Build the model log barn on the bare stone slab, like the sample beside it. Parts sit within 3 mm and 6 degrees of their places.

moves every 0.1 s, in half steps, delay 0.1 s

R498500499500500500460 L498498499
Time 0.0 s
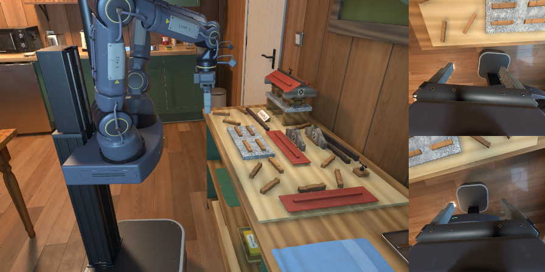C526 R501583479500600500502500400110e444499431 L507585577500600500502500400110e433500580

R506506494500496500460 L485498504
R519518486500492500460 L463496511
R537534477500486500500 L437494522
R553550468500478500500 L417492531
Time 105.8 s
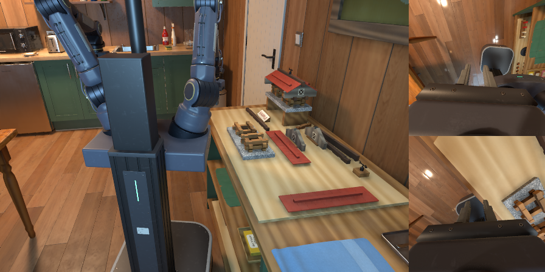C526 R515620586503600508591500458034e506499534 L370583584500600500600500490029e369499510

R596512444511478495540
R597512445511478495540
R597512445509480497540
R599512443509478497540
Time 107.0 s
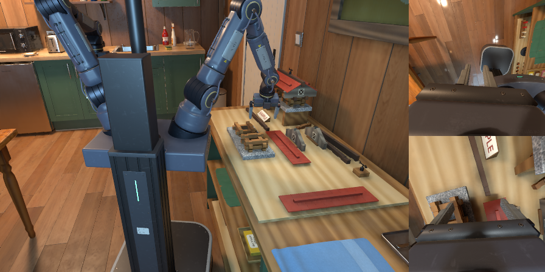C526 R574629560498595532600501504110e539507520 L370583584500600500600500490029e369499510

R608516505514470500500e569554527
R605516513514472500500
R604516517513472502500
R606516518513472502500
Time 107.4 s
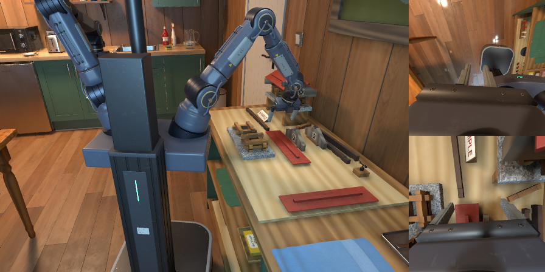C526 R597633563489591540597501525110e554520525 L370583584500600500600500490029e369499510

R601514518513474502500
R595512516512476503500
R580510513511480502500
R565508510509484501500
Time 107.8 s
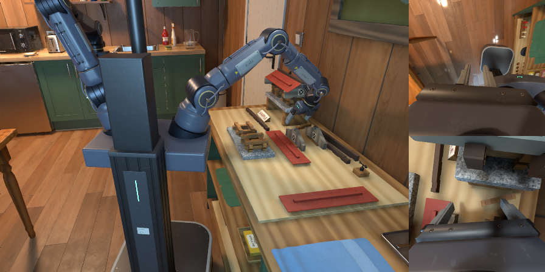C526 R617636566478587545591501542110e567538527 L371583584500600500600500490029e369499510

R549504509508488503500
R539502507506490502500
R528502505504492501500
R521500502
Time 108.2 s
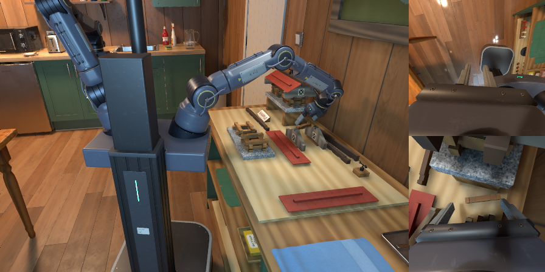C526 R626637568473585546587501550110e573551527 L371583584500600500600500490029e369499510

R513500502503496499500
R509498501
R507498500
R504498501500498500500
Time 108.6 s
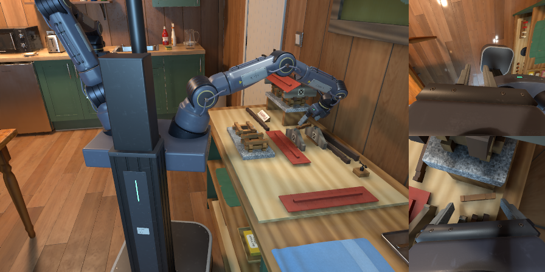C526 R628637569472584546586500551110e575556527 L371583584500600500600500490029e369499510

R503498499
hold
hold
R498498499
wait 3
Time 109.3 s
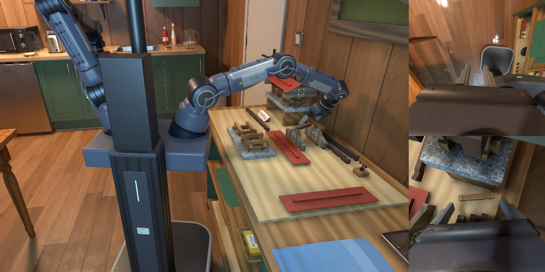C526 R629638569472584546585500552110e575557527 L371583584500600500600500490029e369499510

hold
R496496499
hold
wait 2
R492506504
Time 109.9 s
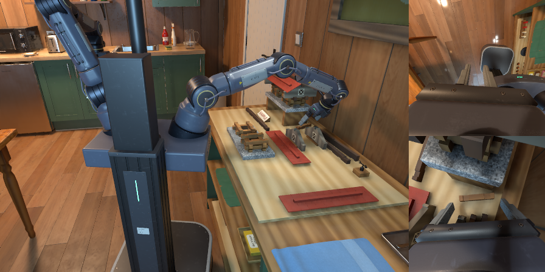C526 R629637569472584546585500552110e575557527 L371583584500600500600500490029e369499510

R486518510
R483528518
R485530519
R486528517
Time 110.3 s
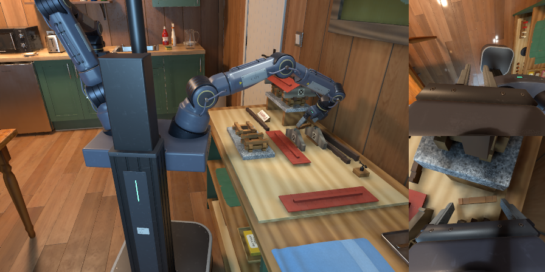C526 R626643572472584546585500552110e575558529 L371583584500600500600500490029e369499510

R489520512
R494512506
hold
hold
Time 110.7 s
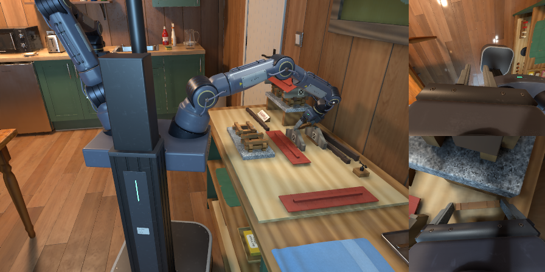C526 R625646574472584546585500552110e575559530 L371583584500600500600500490029e369499510

R499496497502502501460
R498496499502502501460
R497498498500500500460
hold
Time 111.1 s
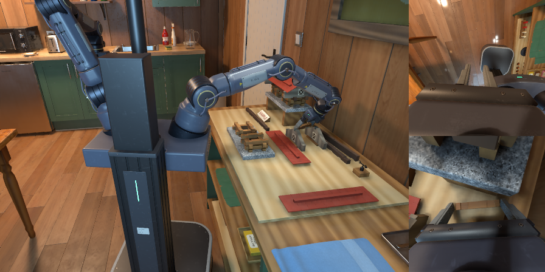C526 R625646574472584547586500552109e575559529 L371583584500600500600500490029e369499510

hold
R498496499500500500490
R499494497500500500490
R505480489500500500490
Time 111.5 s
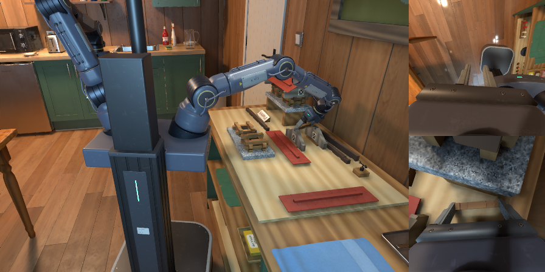C526 R625646574471584546586500552099e575559529 L371583584500600500600500490029e369499510

R510464478
R517450468
R519446465
R515436471
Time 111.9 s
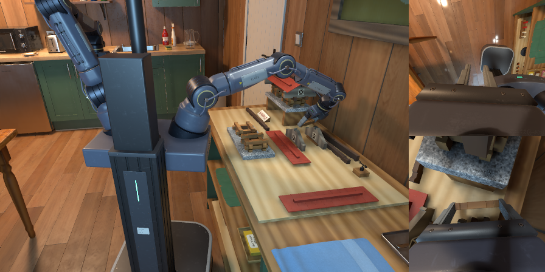C526 R628638569471584546586500552099e575556526 L371583584500600500600500490029e369499510

R507428483
R501422496
R498422499
R498422499
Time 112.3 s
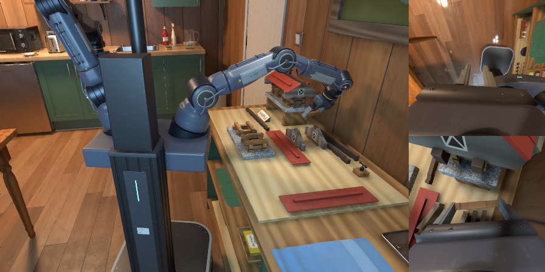C526 R630622566472584546586500552099e573549524 L370583584500600500600500490029e369499510

R497424498
R497422498
R497422501
R497422501
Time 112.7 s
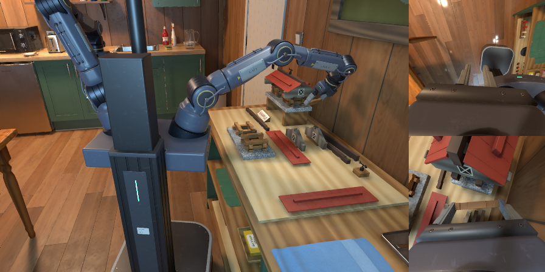C526 R629606567472584546586500552099e571543524 L371583584500600500600500490029e369499510

R496422499
R488420499
R479416503
R463416509e465444505
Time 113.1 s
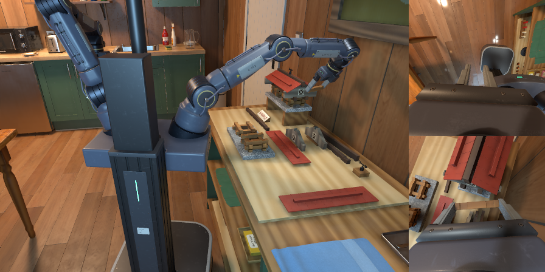C526 R628590567472584546586500552099e568537523 L371583584500600500600500490029e369499510

R448414513e452430504
R435420514e443424498
R432430515
R444446511
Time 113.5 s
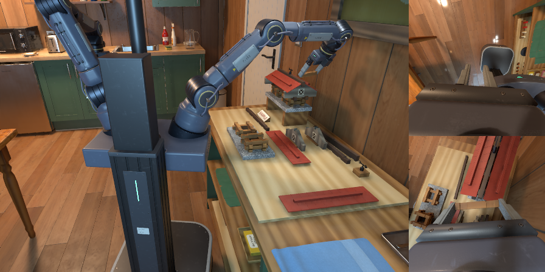C526 R615574570472584547586500552099e556522523 L370583584500600500600500490029e369499510

R462466506
R479482503
R487490501
R494494501
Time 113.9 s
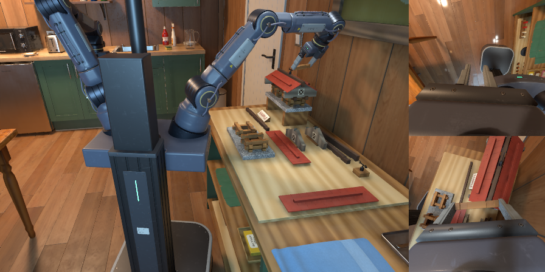C526 R610569571471584546586500552099e552517522 L370583584500600500600500490029e369499510

hold
hold
hold
B500503500
B499513500
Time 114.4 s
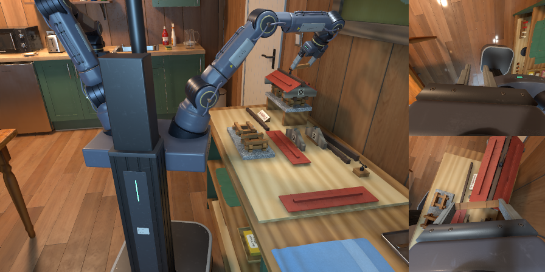C526 R610569572471584546586501552099e552517522 L370583584500600500600500490029e369499510

B497528500
B496542500
B496551500
B495558500
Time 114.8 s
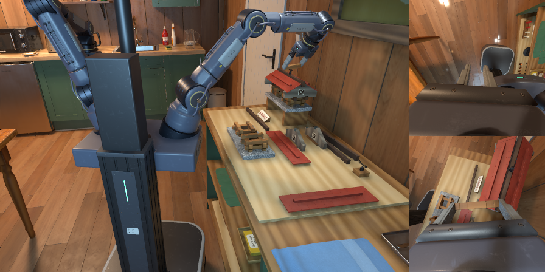C526 R594568572472584547585500552099e535516522 L354584584500600500600500490029e353499510

B495563500
B495561500
B495555500
B496547500
